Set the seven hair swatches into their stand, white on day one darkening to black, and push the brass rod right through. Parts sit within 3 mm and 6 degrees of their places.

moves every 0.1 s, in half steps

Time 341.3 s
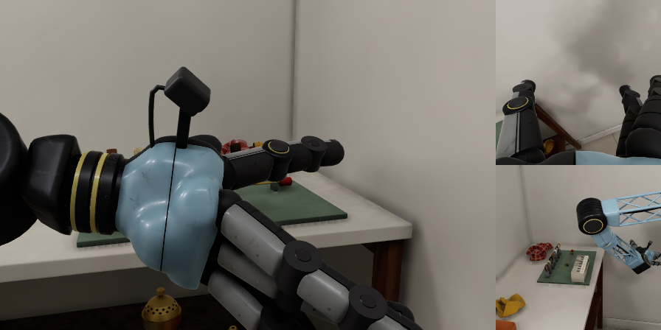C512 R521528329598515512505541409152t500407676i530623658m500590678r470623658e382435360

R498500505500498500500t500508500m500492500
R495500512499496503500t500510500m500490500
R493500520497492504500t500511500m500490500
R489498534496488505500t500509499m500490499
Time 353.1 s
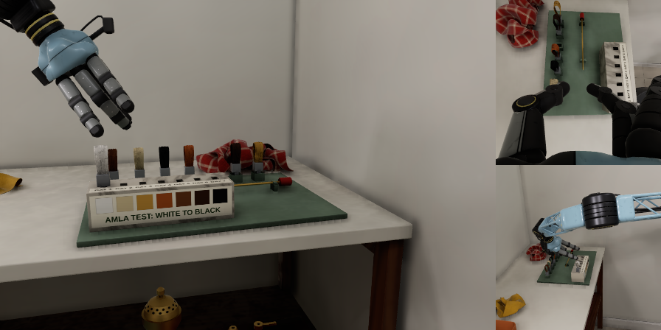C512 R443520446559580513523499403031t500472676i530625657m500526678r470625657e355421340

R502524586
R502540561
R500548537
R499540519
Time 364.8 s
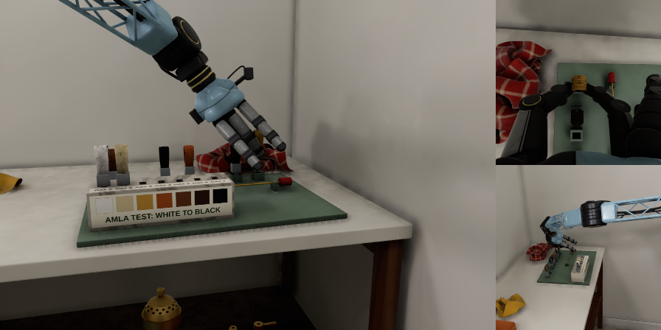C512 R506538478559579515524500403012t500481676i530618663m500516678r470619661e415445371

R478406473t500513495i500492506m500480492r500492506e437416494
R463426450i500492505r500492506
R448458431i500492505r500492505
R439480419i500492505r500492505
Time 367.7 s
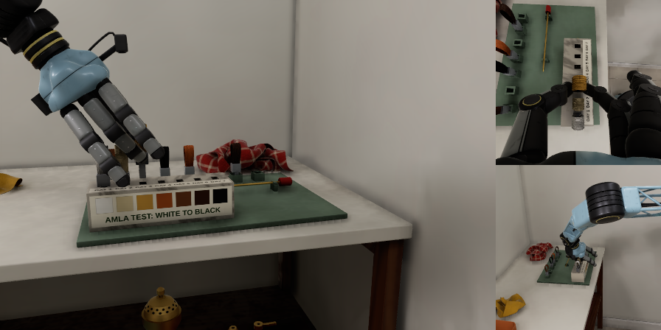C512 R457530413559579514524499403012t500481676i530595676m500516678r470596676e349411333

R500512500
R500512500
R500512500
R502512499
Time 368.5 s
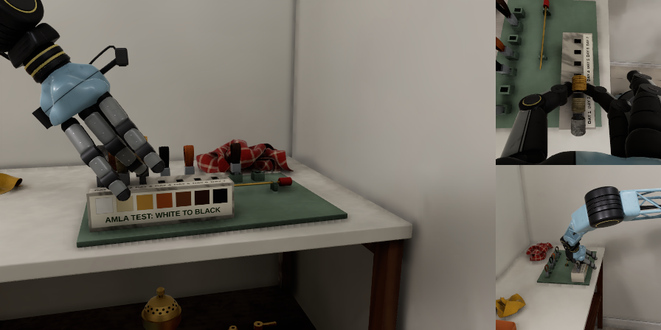C512 R457535413559579514524499403012t500481676i530595676m500516678r470596676e349415334

R500510500
R500512500t500509497m500487495r500499500
R500510500t500502499m500497499r500499500
R500510500t500499500m500501500r500501500
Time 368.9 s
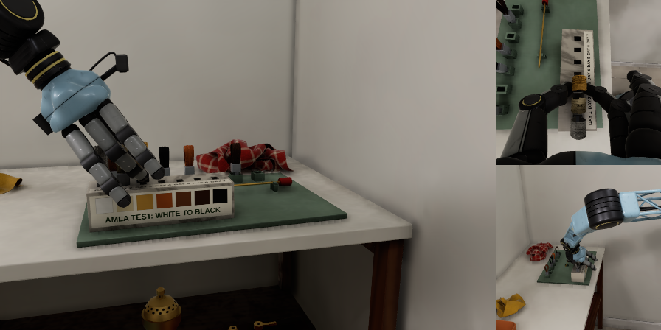C512 R457537413559579514524499403014t500480676i530595676m500517678r470595676e350416334

Rr500501500
Rt500499500
Rt500499500m500500499
Rt500496500m500503500
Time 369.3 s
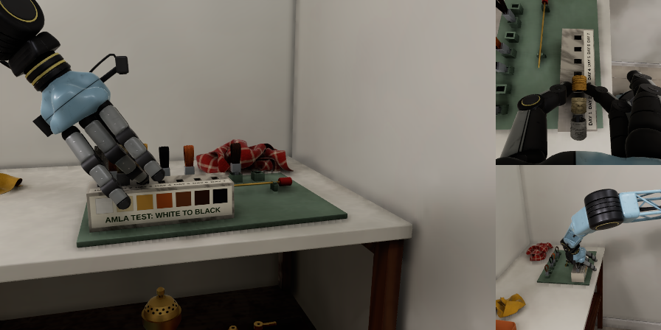C512 R457538413559579514524499403017t500479676i530595676m500519678r470596676e350417334

Rt500492500i500512494m500508500r500512494
Rt500492500i500517491m500508500r500520488
Rt500495500i500517490m500505500r500520487
Rt500499500i500516489r500515489
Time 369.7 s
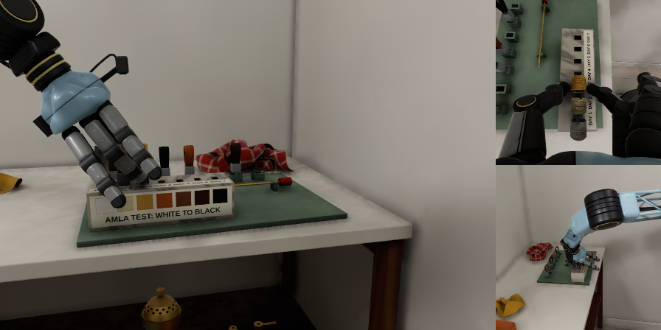C512 R457538413559579514524499403031t500471676i530611668m500526678r470614665e350417334

R501498502i500513490r500511491
R501492502i500511491r500508493e505492504
R500474500i500507494e502476499
R500452500
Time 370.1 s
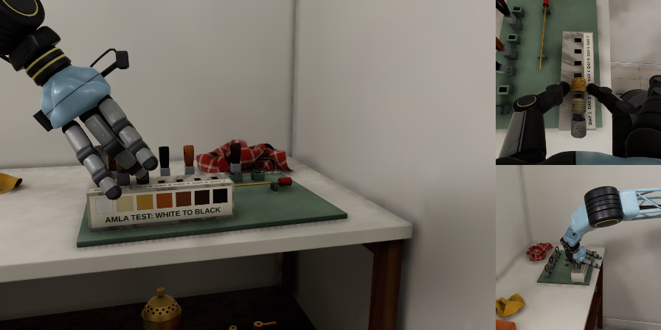C512 R457535413559579514524499403030t500472676i530623658m500526678r470623658e350415334

R500428500i500502498
R502418503
R504436516
R508464535
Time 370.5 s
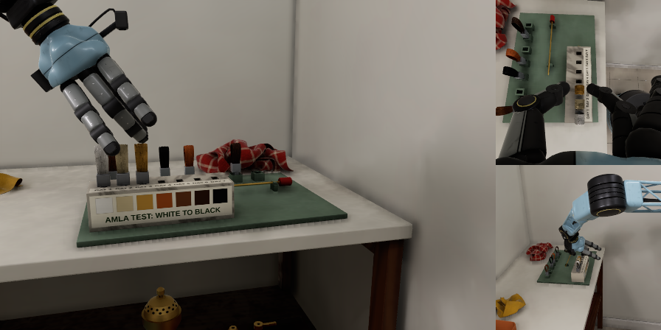C512 R458521415559580514524500403030t500472676i530624657m500526678r470624657e349405332

R514490561
R517498584
R520500597
R522500600
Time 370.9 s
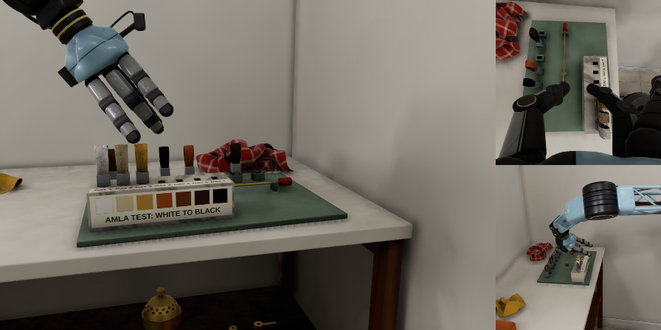C512 R461520432559579513524499403030t500472676i530624657m500526678r470624657e355411339

R522500600501498502500
R522500600e561530555
R520498601e565528555
R521502598
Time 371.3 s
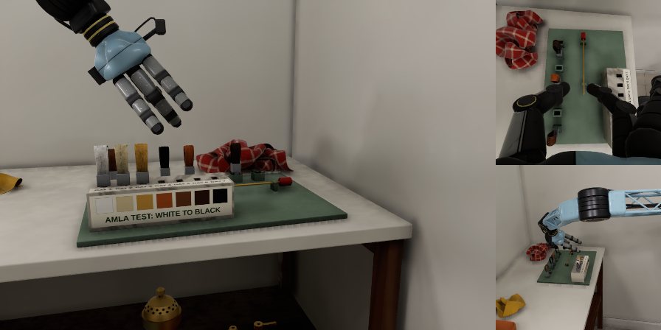C512 R466520452559580513524499403030t500472676i530624657m500526678r470624657e367419350

R517510589
R516522574
R511538553
R508548535
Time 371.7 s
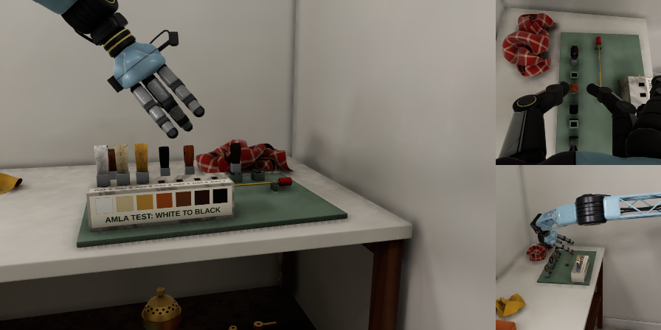C512 R469526466559580514524499403030t500472676i530624657m500526678r470624657e379428358

R503542517
R501526506
hold
R499502498501500502500
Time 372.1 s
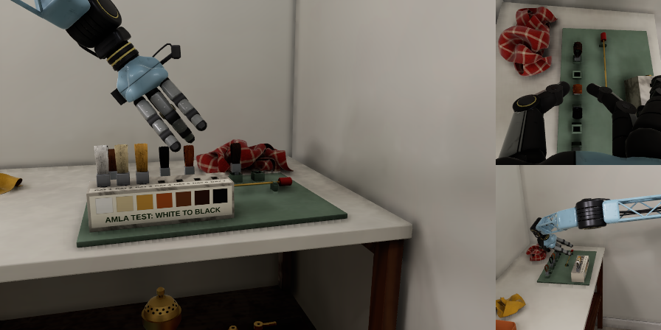C512 R469530467559580514524500403030t500472676i530624657m500526678r470624657e382433360

hold
hold
R502502499
R502516499
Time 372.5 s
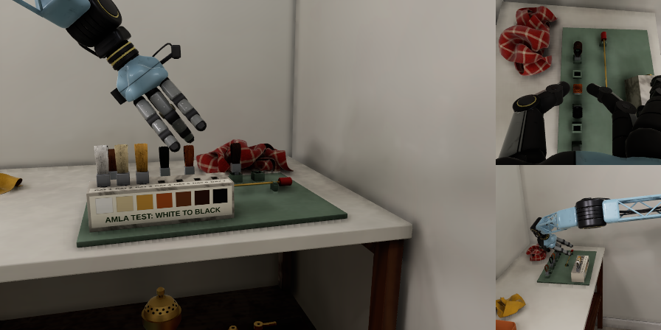C512 R469530467558580514524500403030t500472676i530624657m500526678r470624657e382432360

R500532500
R500552500
R500562500
R499564498
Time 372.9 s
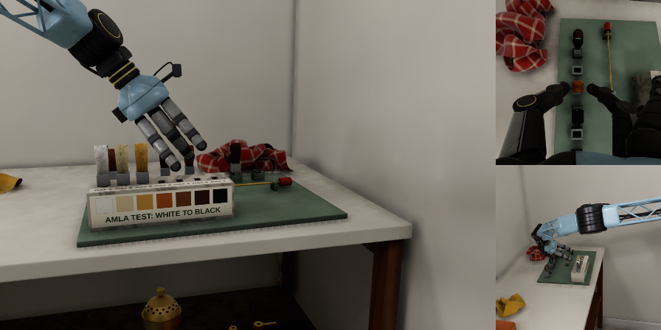C512 R469541467558580514524500403030t500472676i530624657m500526678r470624657e384439360

R500552500t500502500m500499500
R500534500t500505500m500495500
R502520499
Rt500505500
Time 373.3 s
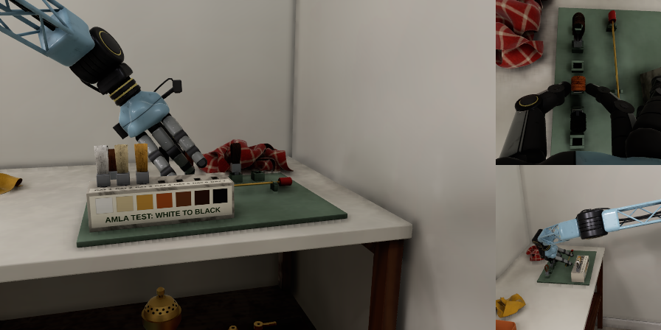C512 R469548467558580514524500403023t500476676i530624657m500522678r470624657e385445360

Rt500505500m500495500
Rt500505500
Rt500505500m500495500
Rt500505500m500495500
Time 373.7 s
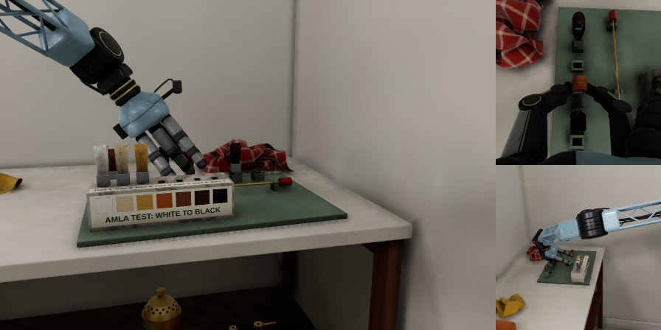C512 R469548467558580514524500403015t500480676i530624657m500519678r470624657e385445360

R500488500t500504498i500499502m500493497r500499501
R500466500t500508496i500495504m500486494r500495505
R501436497t500512494i500493506m500479490r500493506
R500408491i500492506m500481492r500492506e473428492
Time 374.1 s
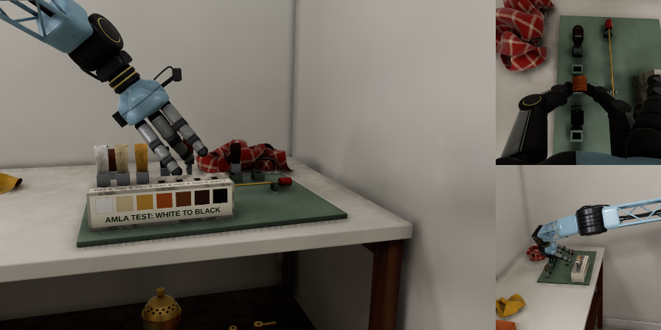C512 R469539467558580515524500403012t500481675i530619661m500517677r470619662e384440360

R497394474t500513495i500492506m500480492r500492506e459412484
R495394450500500500500i500492506r500492506
R494416428i500492505r500492505
R493448414i500492505r500492505
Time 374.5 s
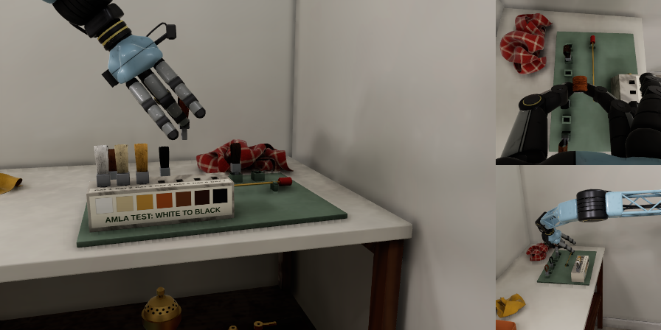C512 R468520456557580516525501403012t500482675i530610668m500517677r470609668e373422355

R493478405i500492505r500492505
R494494403i500492505r500492505
R492498404i500492505r500492505e453456457
R493500405i500491504r500493504e459456459
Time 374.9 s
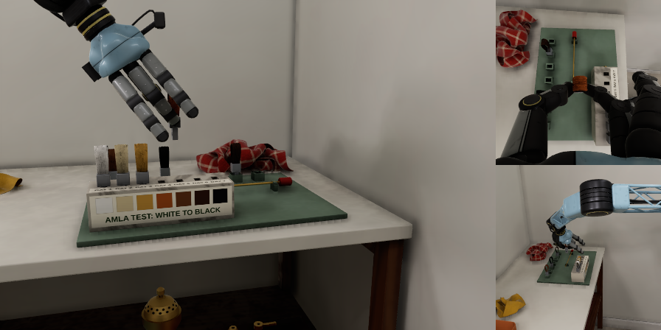C512 R466519437558580516525501403012t500482675i530601673m500517677r470601674e363411346

R494500407e465458462
R493500410i500495502
R492504420
R494514437
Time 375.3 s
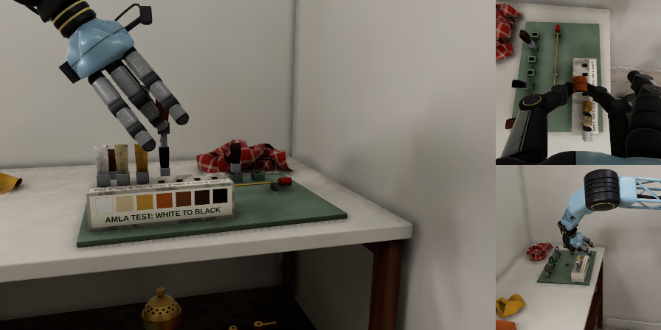C512 R465519419558580515525501403012t500482675i530595676m500517677r470598676e356402339

R499528457
R500546475
R500546491
R499536498
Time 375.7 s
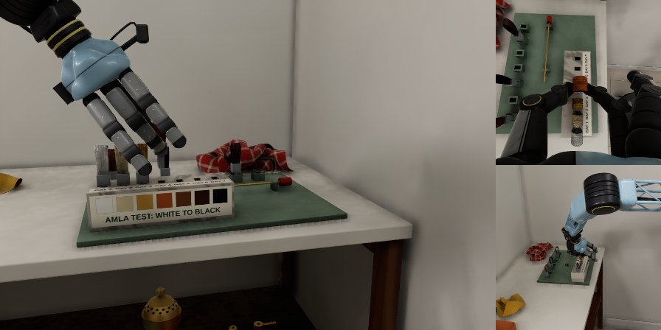C512 R464527415558580515525500403012t500482675i530595676m500517677r470598676e355405338

R500518500
hold
R500500500
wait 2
R500502500500502500500
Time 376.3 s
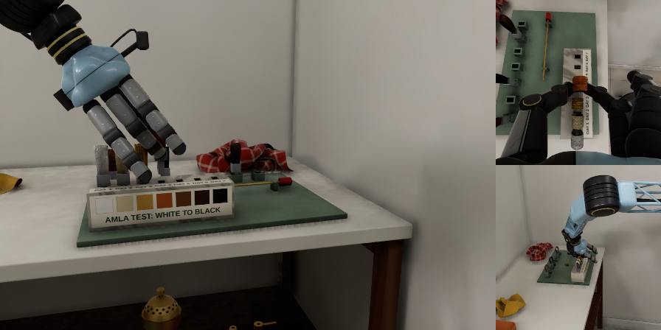C512 R464529415558580515525500403012t500482675i530595676m500517677r470598676e355407338

R499506503497506499500
R499510503495506498500
R500512500
R500512500
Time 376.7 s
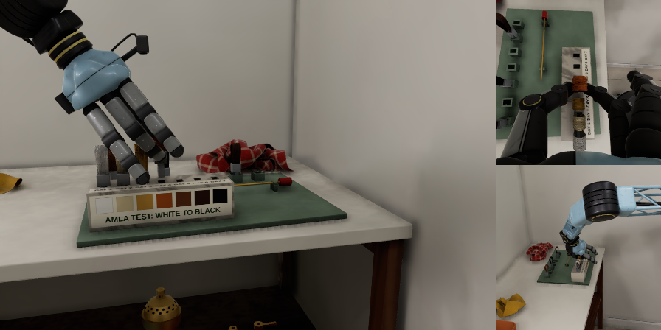C512 R464531415559580511521497402012t500482675i530595676m500517677r470598676e354412339

R500510500
R500510500
R500512500
R502512499
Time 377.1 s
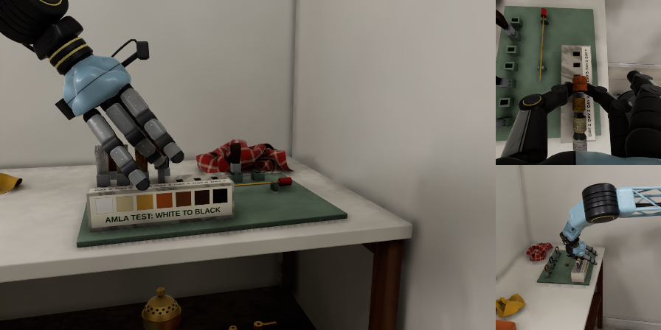C512 R464533415559580511522497402012t500482675i530595676m500517677r470598676e354413339

R500512500
R500510500
R500510500
R500510500
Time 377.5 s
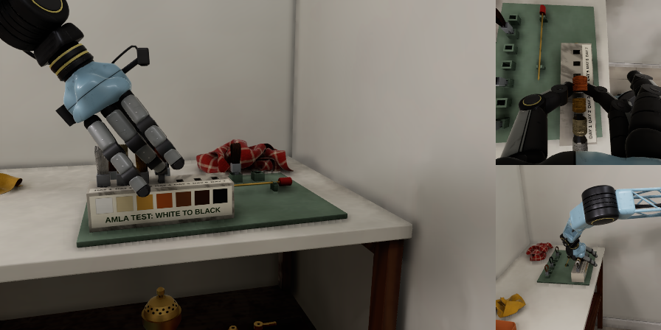C512 R464535415559580511522497402012t500482675i530595676m500517677r470598676e355415339

R500512500
R500512500t500506498m500490496
R500510500t500500499m500499500
R500508500t500499500m500501500
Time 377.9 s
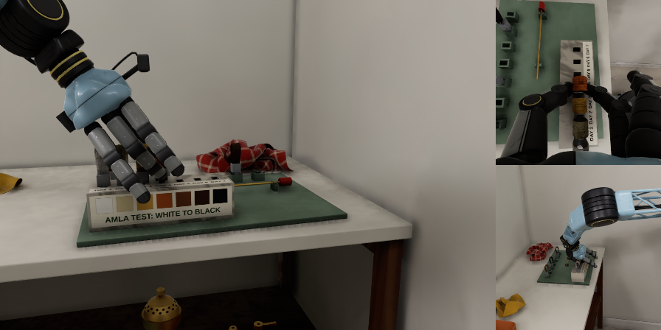C512 R464537415559580511522497402013t500481675i530595676m500518678r470598676e355417340

hold
Rt500499500m500501500
Rt500499500
R502500499t500495500i500502499m500504500r500502499
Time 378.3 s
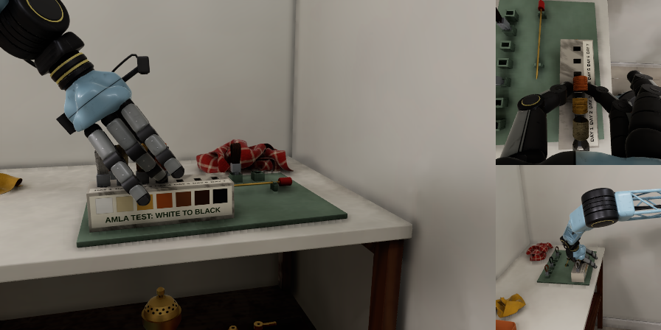C512 R464538415559580511522497402017t500479675i530595676m500519678r470598676e355417340

Rt500492500i500514493m500507500r500514492
Rt500494500i500520489m500506500r500520487
Rr500520487
R500498500i500516489r500513491
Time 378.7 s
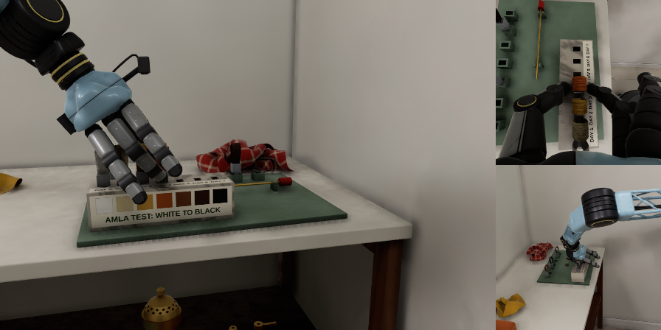C512 R464538415559580511522498402029t500473675i530612667m500525678r470615665e355417340

R500482500i500512491r500509493
R500460500i500509492r500505495
R500434500
R498416501r500503497e493440483
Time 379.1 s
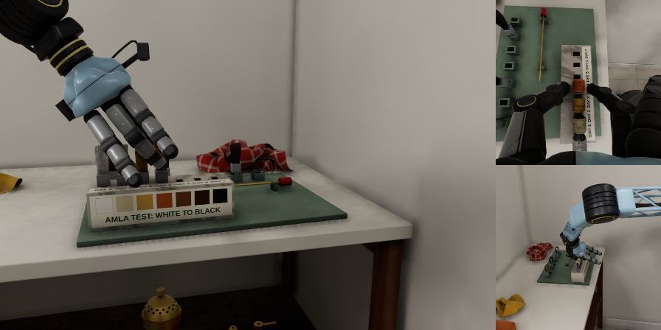C512 R464531415559580511522498402030t500473675i530621660m500526678r470621661e354412338

R490428510i500505496r500505496e495456487
R478454526i500505496r500505496
R459484550500500500500r500505496
R442496573502498499500i500503497r500501499
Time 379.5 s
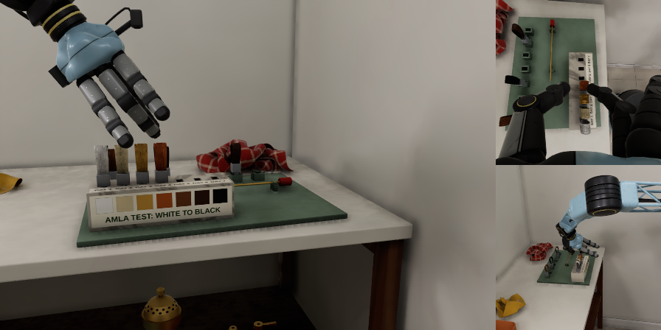C512 R460520420559580511522498402030t500473675i530623658m500526678r470624657e353407336

R430500587
R425500592503498501500
R424500593
R425502592503496501500
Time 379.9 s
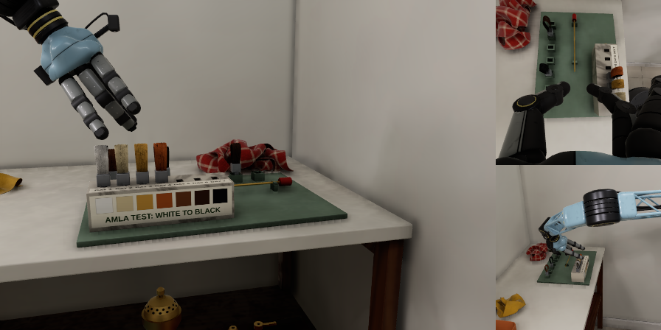C512 R446520438559580513522499403030t500473675i530625657m500526678r470624657e352417337

R430508585
R441518574e525532525
R456532557502498503500
R473546538
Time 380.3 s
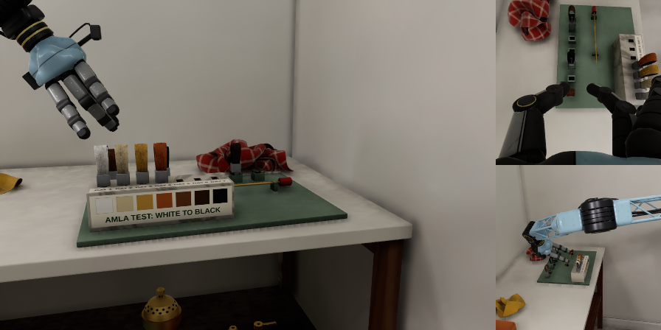C512 R434523454559580514524499403030t500473675i530625657m500526678r470624657e357426342

R485546518
R494532506
R498514501
hold
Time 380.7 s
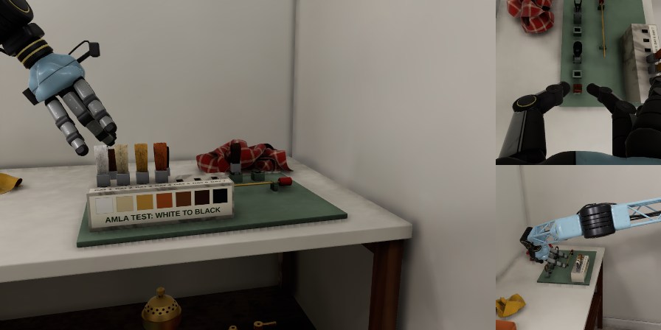C512 R431530456558580514524500403030t500473675i530625657m500526678r470624657e359431344

hold
hold
R502514499
R502530499
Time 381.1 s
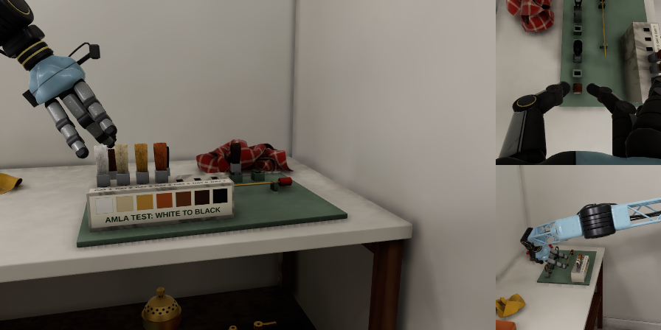C512 R431532456557581514524500403030t500473675i530625657m500526678r470624657e359431344

R502552499
R498562501
R500564500
R500554500t500501500m500498500
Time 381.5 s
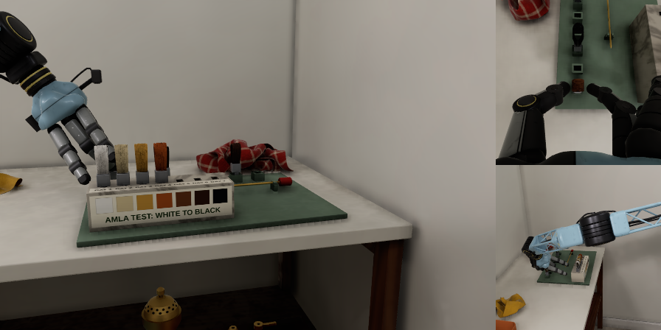C512 R432544456558580514524500403030t500473675i530625657m500526678r470624657e361439345

R500534500t500504500m500495500
R500518500
R500508500t500504500m500495500
Rt500504500m500495500
